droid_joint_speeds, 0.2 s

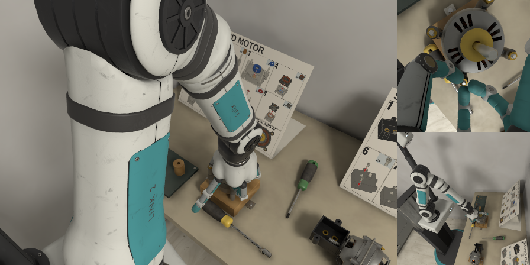R joints -23 13 140 24 17 73, 403 179 121, 13 19 -97, 31 -94 -14, 11, tips 0 -14 133, 112 -36 130, 9 11 133, -7 11 133, -112 -36 130. Torso joints 688. Base. Camera 70 -178 817, 39 57 -73, 79 -61 -6

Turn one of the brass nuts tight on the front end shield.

[-0.01, 0.00, -0.01, -0.03, 0.01, -0.29, 1.00, 0.000, 0.022, 0.000, 0.000, 0.000, 0.000, -0.010, -0.015, 0.000, 0.011, -0.017, 0.000, 0.000, 0.000, 0.000, 0.000, 0.000, 0.000, 0.00]
